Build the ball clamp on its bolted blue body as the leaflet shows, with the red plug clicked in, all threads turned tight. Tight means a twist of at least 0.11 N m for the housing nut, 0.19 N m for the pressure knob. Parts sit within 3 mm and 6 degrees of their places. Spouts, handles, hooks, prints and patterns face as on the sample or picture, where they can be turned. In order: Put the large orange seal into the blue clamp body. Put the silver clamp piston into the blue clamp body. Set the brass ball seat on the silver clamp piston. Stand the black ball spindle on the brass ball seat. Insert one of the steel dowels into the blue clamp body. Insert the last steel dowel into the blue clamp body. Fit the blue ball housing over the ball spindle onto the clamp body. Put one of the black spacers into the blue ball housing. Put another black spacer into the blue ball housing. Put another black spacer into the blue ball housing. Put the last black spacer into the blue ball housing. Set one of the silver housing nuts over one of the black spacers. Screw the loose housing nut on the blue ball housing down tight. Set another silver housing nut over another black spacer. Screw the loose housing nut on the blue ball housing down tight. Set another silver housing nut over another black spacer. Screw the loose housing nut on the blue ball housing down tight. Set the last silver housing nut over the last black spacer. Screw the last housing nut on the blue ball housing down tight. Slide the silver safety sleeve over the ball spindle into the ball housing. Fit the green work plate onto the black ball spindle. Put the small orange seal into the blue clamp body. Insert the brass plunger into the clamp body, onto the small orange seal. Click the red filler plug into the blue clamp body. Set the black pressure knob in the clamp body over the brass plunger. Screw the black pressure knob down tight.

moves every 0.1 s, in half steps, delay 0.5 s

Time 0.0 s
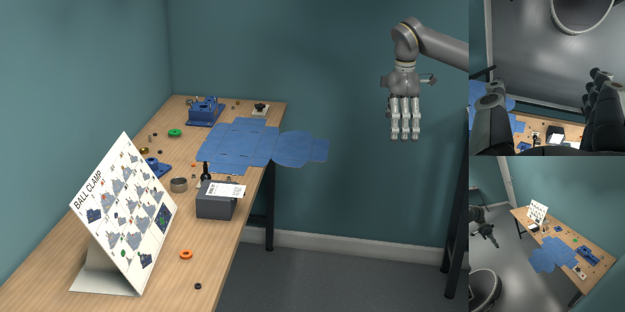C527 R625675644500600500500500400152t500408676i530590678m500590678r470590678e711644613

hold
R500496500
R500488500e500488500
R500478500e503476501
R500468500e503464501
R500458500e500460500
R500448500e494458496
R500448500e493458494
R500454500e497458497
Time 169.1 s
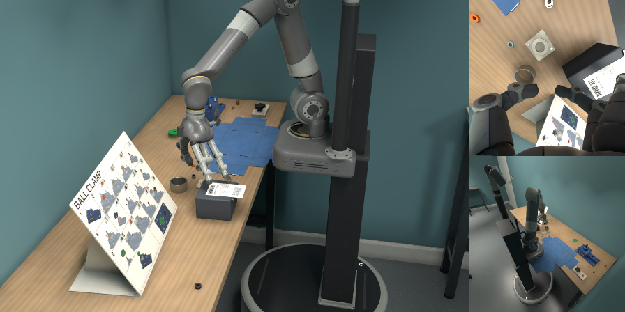C527 R466713643494600495564500423028t500473658i530625657m500525660r470623659e537588695

R509502396496494502500e472524449
R509502396496494502500
R509504396498492501500
R509504396498492501500
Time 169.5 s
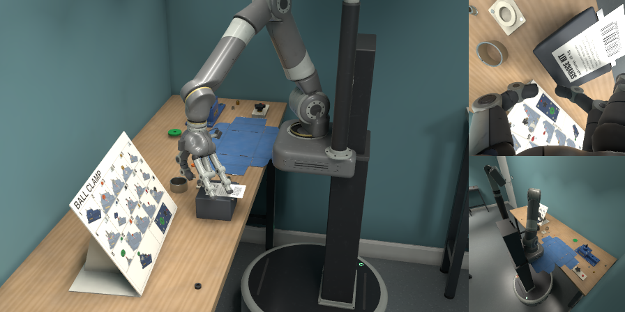C527 R468714620493600494568500427028t500473658i530625657m500525660r470623659e529591688

R509502396496494502500
R509502396496492502500
R509504396497492503500
R509504396497492503500
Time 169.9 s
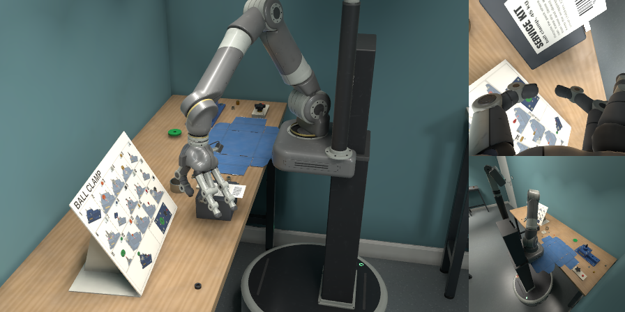C527 R471715597493600493572500431028t500473658i530625657m500525660r470623659e522597677

R509502396496492502500
R508502397496494502500
R508504397498494501500
R509504396498492501500
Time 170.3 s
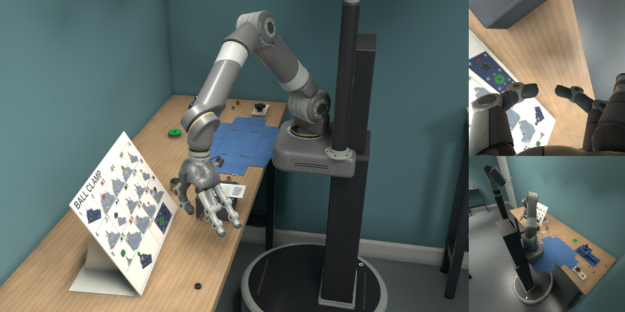C527 R472715574493599492576500435028t500473658i530625657m500525660r470623659e516606664

R508506399496492502500
R507518415
R506530438497496503500
R502534466
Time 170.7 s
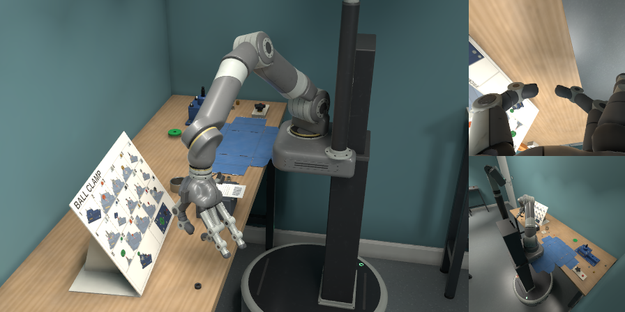C527 R474716551493599491579500439028t500473658i530625657m500525660r470623659e514618648

R500528487
R497516499
hold
hold
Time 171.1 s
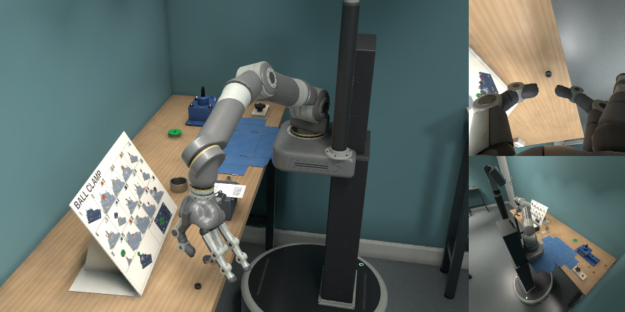C527 R476719531493599490582500442028t500473658i530625657m500525660r470623659e515635631

hold
hold
R498518501
R496536502
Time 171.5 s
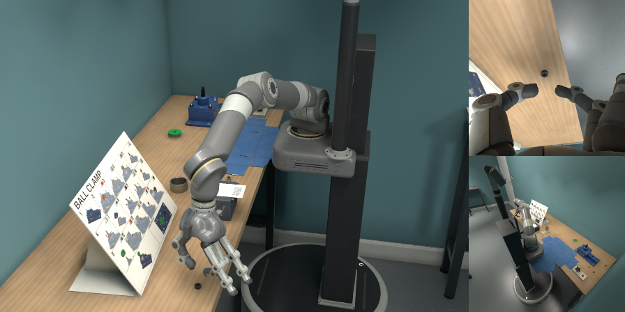C527 R476725528492599489582501443028t500473658i530625657m500525660r470623659e516642627

R495544503
R496540502
R499534503
R501526502
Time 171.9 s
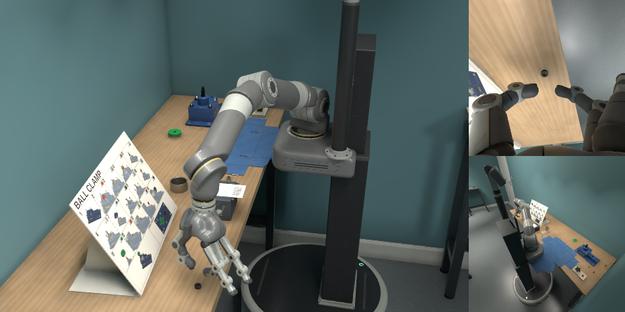C527 R476725528492599489582500443028t500473658i530625657m500525660r470623659e516641628

R500514500
hold
hold
hold
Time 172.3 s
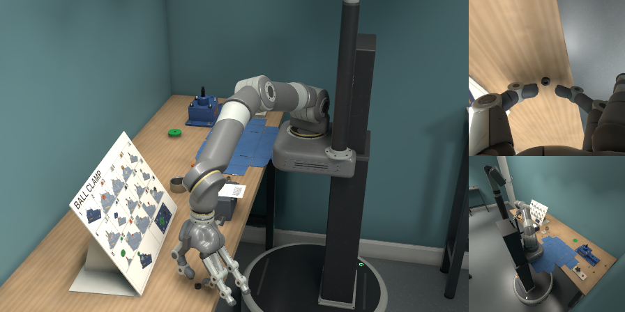C527 R476734528492599489582500443028t500473658i530625657m500525660r470623659e514644627

hold
R501500502t500506500m500495500
R501502502
Rm500495500
Rt500504500m500495500
Rm500495500
Rt500502500m500495500
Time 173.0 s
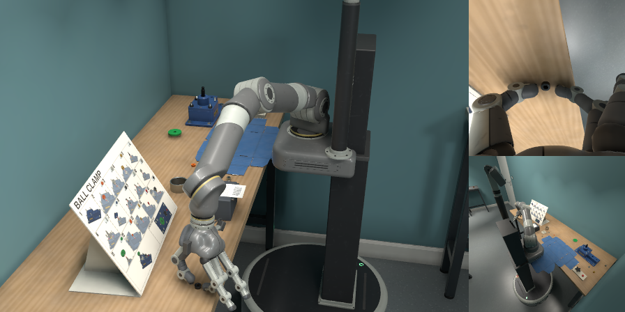C527 R475737528492599489582500443028t500473658i530625657m500525660r470623659e514645627

Rt500503500m500495500
Rt500504500m500495500
Rt500504500m500495500
R500500500t500500499i500499501m500498498r500501499
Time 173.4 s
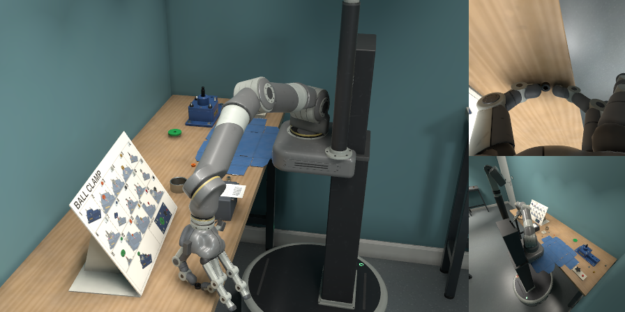C527 R476737528492599489582500443017t500478658i530625657m500519660r470623659e514645627

Rt500501498i500493506m500496497r500498502
Rr500495504
Rt500503498i500493506m500495498r500494505
Ri500492506r500495504
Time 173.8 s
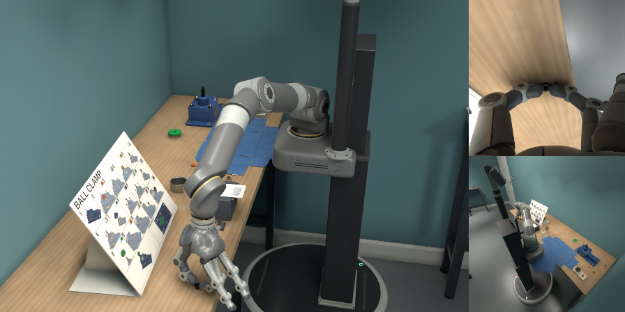C527 R476737528492599489582500443010t500481658i530625657m500514661r470623659e514645627

R500488500i500492506
R500470500
R499446507500502500500i500495503r500500499
R498428519500506500500
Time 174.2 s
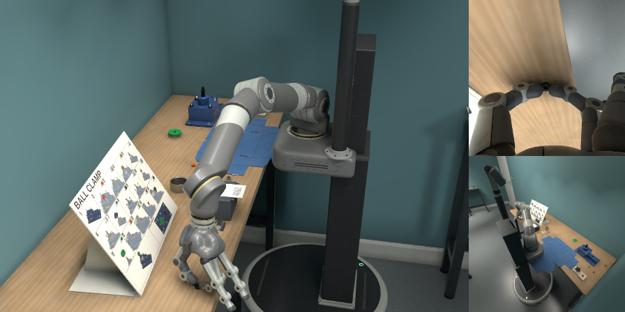C527 R476737528492599489582500443009t500480658i530620661m500513660r470620661e514645627

R496424539499514498500i500497502r500501499
R495432562499522498500i500496502
R494450582502528499500
R493470596502534499500
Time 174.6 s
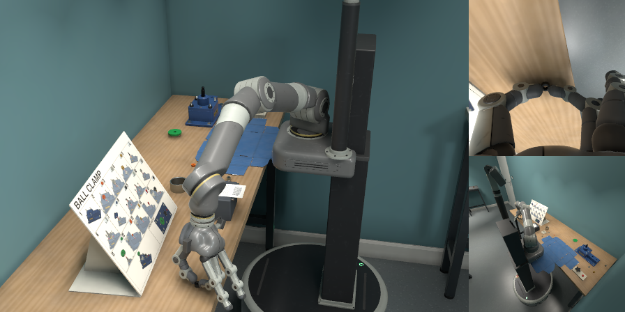C527 R475734528492599489582500443009t500480658i530612667m500513660r470613667e514644627

R492484603502536499500
R491490605502536499500
R492492603502538499500
R492492603502538499500
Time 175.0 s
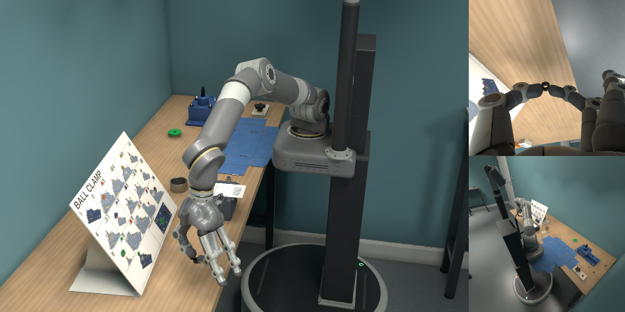C527 R475719536491599489576500435009t500480658i530608670m500513660r470609669e515630635

R492490603502536499500
R491490604502536499500
R492490603502536499500
R492490603502536499500
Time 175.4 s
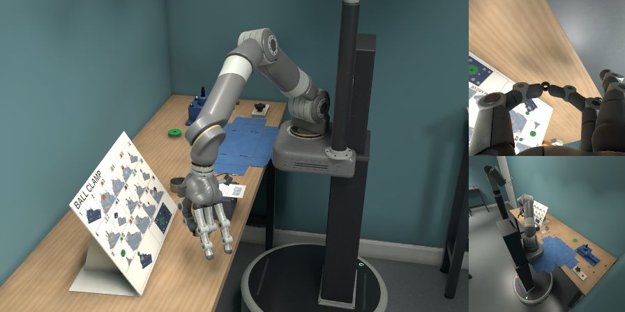C527 R473714558488599492557500418009t500480658i530605671m500513660r470609669e517613650

R492490601502536499500
R492490601502536499500
R492490603502536499500
R492490603502538499500
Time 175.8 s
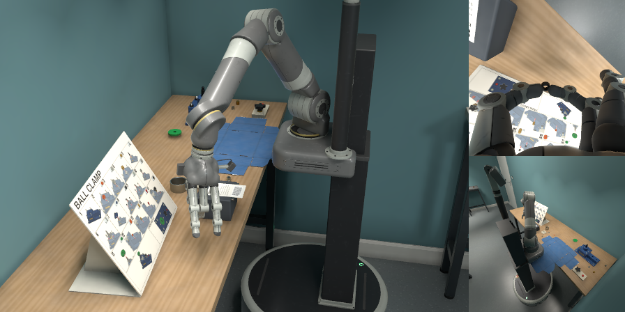C527 R471713581486599495531500405009t500480658i530605671m500513660r470609669e523602663

R490492602502538499500
R490492602502536499500
R492490603502536499500
R492490603502536499500
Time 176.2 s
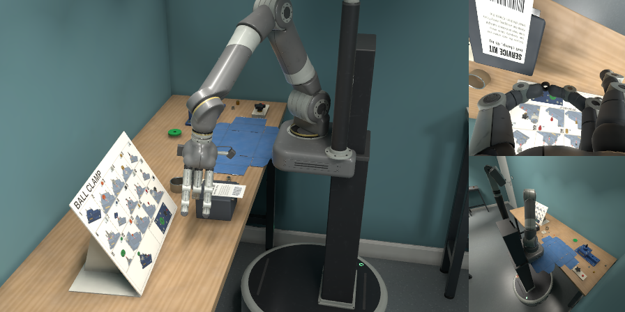C527 R469711604486599499503499400009t500480658i530605671m500513660r470609669e530594674

R492490603502536499500
R494492602502536499500
R496492601500536500500
R497490603502536499500
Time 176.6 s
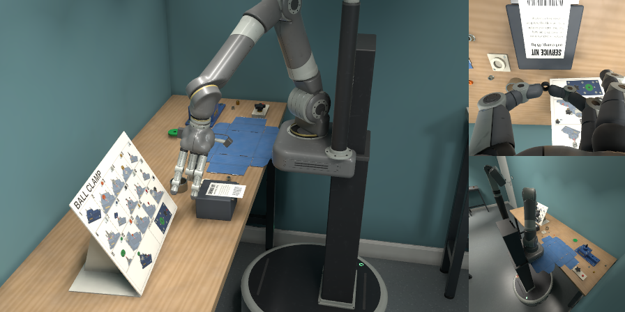C527 R467709626486599503475500403009t500480658i530605671m500513660r470609669e537589684

R499490602502538499500
R499492602502538499500
R500492601502536499500
R500490601502536499500
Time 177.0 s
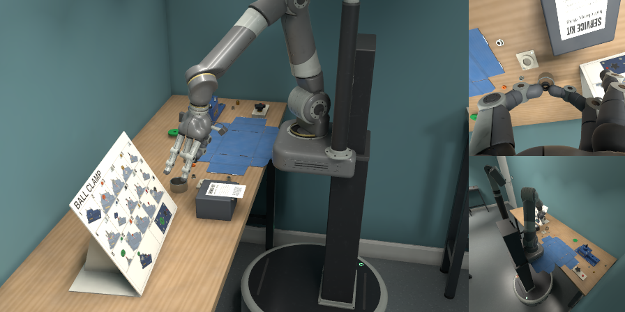C527 R466707649488599507449500414009t500480658i530605671m500513660r470609669e544586691

R503490602502536499500
R506490603503536501500
R506492603503536501500
R508492602500536500500
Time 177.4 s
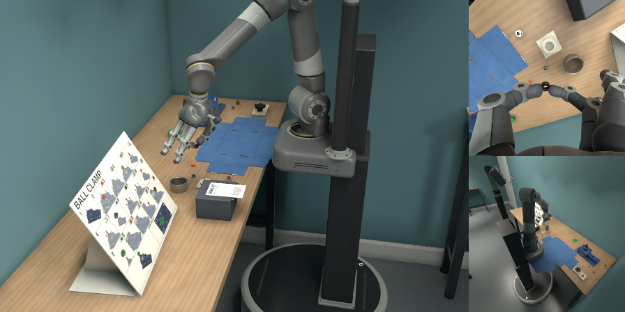C527 R466705672491599510427500432009t500480658i530605671m500513660r470609669e550585697

R508492602500536500500
R510490603502536499500
R509490601502536499500
R508492602502538499500
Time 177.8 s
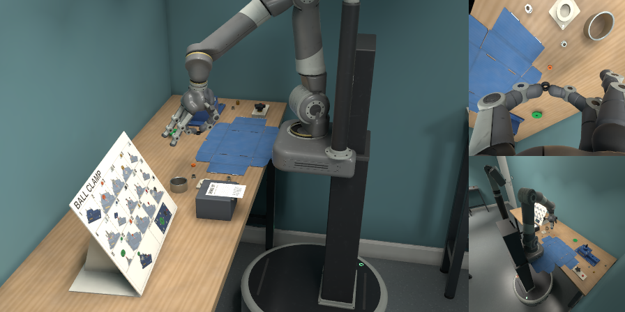C527 R466703695494599512411500454009t500480658i530605671m500513660r470609669e555584700

R508492602502538499500
R508490604502536499500
R510490603502536499500
R510492603502536499500
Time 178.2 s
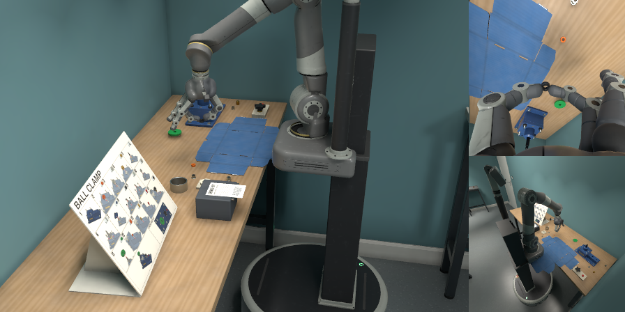C527 R468701717497599513402500481009t500480658i530605671m500513660r470609669e556584703

R508492602503536501500
R508490602503536501500
R508490602502536499500
R508492604500536500500
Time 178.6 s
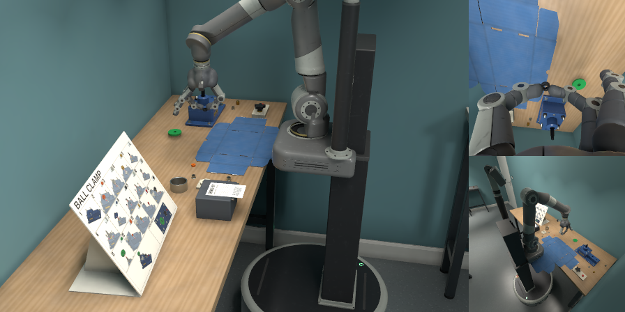C527 R470699740502599513400500509009t500480658i530605671m500513660r470609669e553584705

R508492604501536502500e448516522
R509490601503536501500
R509492601502536499500
R510496603502536499500
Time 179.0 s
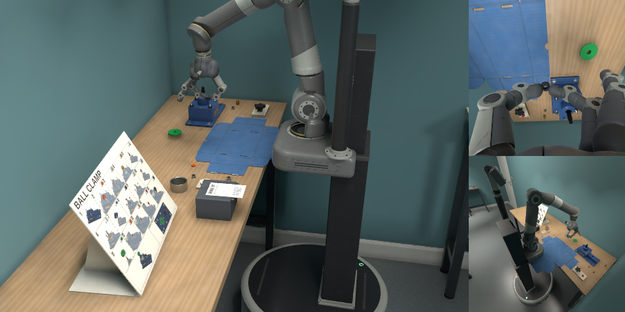C527 R472697763505599513407500537009t500480658i530605671m500513660r470609669e545586708

R509506595501534502500
R508520580501528502500
R505532559502520499500
R503542540502514499500
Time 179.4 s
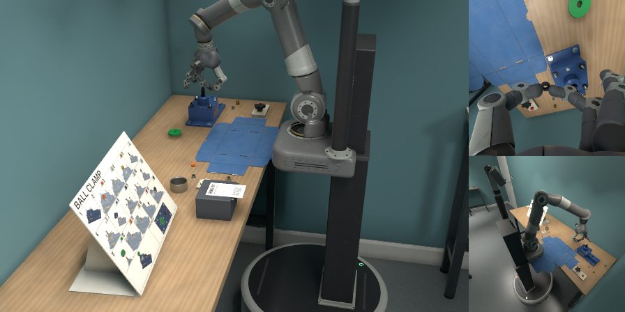C527 R474695786509599511421500561009t500480658i530605671m500513660r470609669e534589714

R502546523503508501500
R501548513501504502500
R501546506501502502500
R499538503
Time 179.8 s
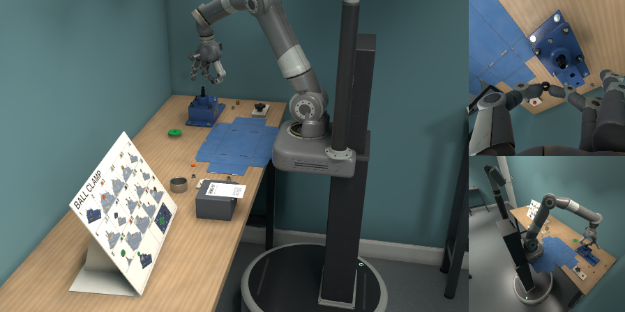C527 R477696806511599508439501579009t500480658i530605671m500513660r470609669e522596724

R500524500
hold
R500502500
hold
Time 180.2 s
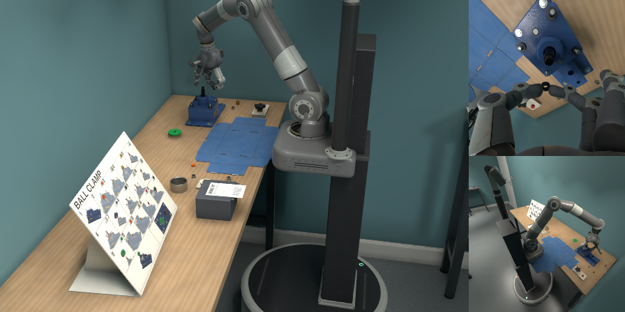C527 R477706813512599507445501584009t500480658i530605671m500513660r470609669e516601729

hold
hold
R499502498
R497506497
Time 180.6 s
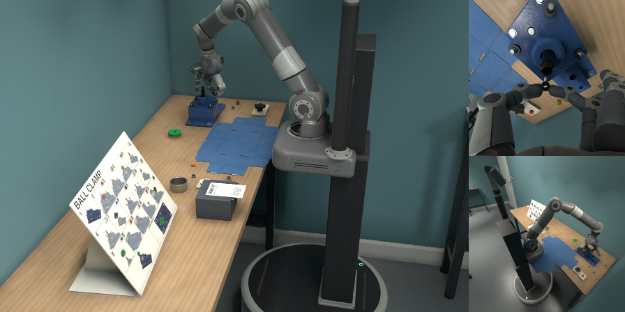C527 R477712813512599508445500584009t500480658i530605671m500513660r470609669e514602730

R495508498
R496508500
R500506500
R505506502
R506506504
R503506503
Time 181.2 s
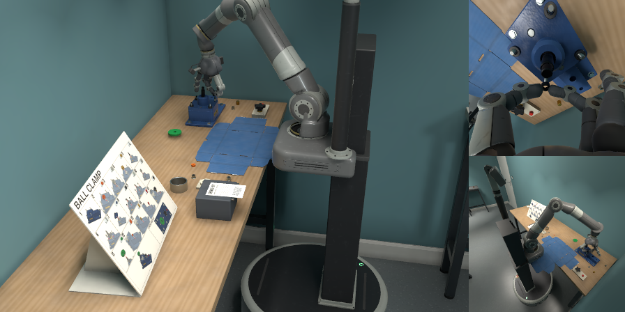C527 R477713813512599508445500584009t500480658i530605671m500513660r470609669e514602730

R500504500
R499502498
hold
hold
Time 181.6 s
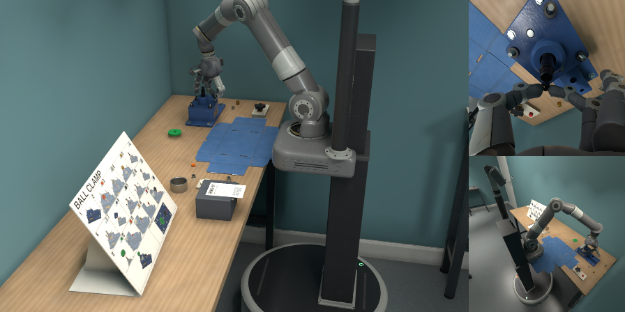C527 R477714813512599508445500584009t500480658i530605671m500513660r470609669e514603731

hold
R500508500
R500516500
R500518500
R500514500
